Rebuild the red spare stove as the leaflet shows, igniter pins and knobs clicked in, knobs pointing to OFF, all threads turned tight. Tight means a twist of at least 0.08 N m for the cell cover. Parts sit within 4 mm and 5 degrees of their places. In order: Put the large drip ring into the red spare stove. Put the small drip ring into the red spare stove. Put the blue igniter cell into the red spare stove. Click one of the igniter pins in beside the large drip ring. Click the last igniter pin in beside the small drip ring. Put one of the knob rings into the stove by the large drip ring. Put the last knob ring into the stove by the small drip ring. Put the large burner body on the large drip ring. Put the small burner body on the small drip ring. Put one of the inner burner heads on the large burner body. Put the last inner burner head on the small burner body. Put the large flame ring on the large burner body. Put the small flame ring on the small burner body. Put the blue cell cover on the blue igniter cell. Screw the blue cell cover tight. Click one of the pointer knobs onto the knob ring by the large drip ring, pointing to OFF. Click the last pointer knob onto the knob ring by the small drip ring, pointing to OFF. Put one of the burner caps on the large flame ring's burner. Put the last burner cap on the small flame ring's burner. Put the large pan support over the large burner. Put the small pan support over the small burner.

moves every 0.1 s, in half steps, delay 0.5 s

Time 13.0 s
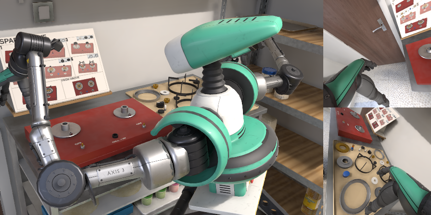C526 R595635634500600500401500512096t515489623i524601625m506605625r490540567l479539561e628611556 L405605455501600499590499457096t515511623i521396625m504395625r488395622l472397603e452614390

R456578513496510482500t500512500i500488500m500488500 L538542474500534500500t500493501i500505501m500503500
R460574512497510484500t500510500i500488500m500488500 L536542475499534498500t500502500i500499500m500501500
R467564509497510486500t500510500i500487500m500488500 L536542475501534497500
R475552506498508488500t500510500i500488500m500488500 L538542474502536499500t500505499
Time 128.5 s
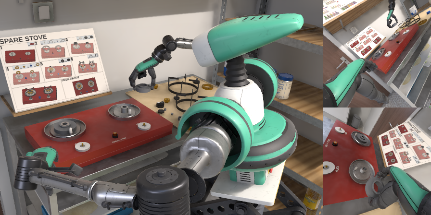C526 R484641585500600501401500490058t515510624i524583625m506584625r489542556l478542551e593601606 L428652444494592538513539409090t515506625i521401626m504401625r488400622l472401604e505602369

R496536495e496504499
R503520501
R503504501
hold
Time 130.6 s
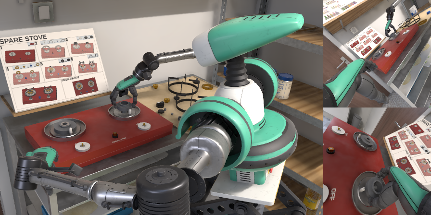C526 R468656571500600501401500490058t515510624i524583625m506584625r489542556l478542551e571601605 L428652444494592538513539409090t515506625i521401626m504401625r488400622l472401604e505602369

R500512500
R500508500t500516498i499492499m500492499r500501500
Rt500505500i500497500m500497500r500501500
Rt500499500i500501500m500501500r500499500
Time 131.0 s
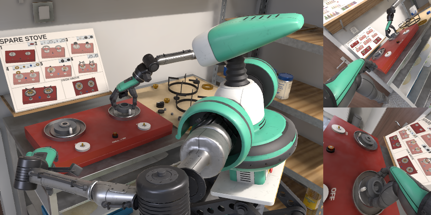C526 R468658571500600501401500490058t515510624i524583625m506584625r489542556l478542551e570601605 L428652444494592538513539409090t515506625i521401626m504401625r488400622l472401604e505602369

Ri500501500m500501500r500499500
Rt500499500i500502500m500502500
Rt500498500i500502500m500502500
Rt500494500i500506500m500506500r500500501l500499501
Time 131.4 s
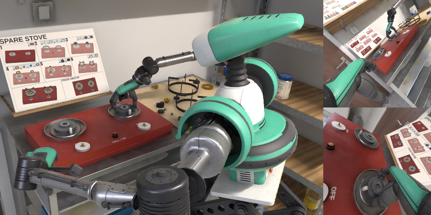C526 R468661571500600502401500490059t515509624i524583625m506584625r490543556l478542551e570602605 L428652444494592538513539409090t515506625i521401626m504401625r488400622l472401604e505602369

Rt500494500i500506500m500506500r500498503
Rm500504500r500499506l501498505
Rl501499504
R500494500t500504500i500497500m500497500r500500507l501499507
R502474499t500510500i500491500m500491500
R506456506t500513500i500488500m500488500
R523454530t500512500i500488500m500488500
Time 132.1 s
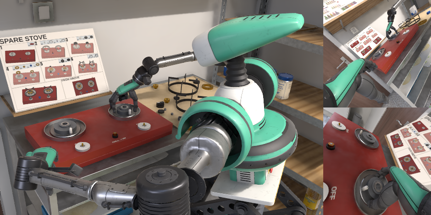C526 R468661571500600502401500490074t515502624i524591625m506591625r490541558l478541552e570602605 L428652444494592538513539409090t515506625i521401626m504401625r488400622l472401604e505602369

R543464557t500501500i500499500m500499500
R559482575t500507499i499497499m500497499r500500498l500500499e575502508
R567500585t500502500i500496500m500496500r500500499l501500500
R568510589t500504500l501500500
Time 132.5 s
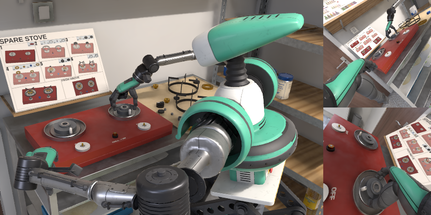C526 R468657571500600502401500490062t515508624i524585625m506586625r490540566l479539559e570602605 L428652444494592538513539409090t515506625i521401626m504401625r488400622l472401604e505602369

R568516589497500499500t500502500i500499500m500499500l500500501
R566516588t500511499i499495500m500496499r500500498l500500498
R566516588t500501500i500499500m500499500r500500501l499500500
R568518589t500505499i500496499m500495499r500500499l500500499
